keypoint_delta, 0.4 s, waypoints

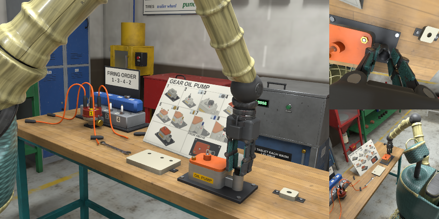R 229 363 855, 0 100 1, 74 0 -67, 32. Camera 447, 1 23 97, 100 -3 0

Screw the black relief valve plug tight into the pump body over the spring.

R501496500501499494498499504
